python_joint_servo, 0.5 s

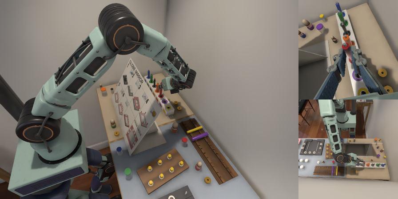R joints 4 44 10 96 52 52 -122, 555 225 128, 0 71 -70, 100 -4 -5, 14. Torso joints 341. Base. Camera 226 -401 714, 26 67 -70, 93 -37 0
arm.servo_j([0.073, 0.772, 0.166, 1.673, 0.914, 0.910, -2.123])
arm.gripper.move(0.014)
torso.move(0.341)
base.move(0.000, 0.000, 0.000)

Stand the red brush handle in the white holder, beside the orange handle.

arm.servo_j([0.077, 0.778, 0.176, 1.678, 0.908, 0.885, -2.180])
arm.gripper.move(0.008)
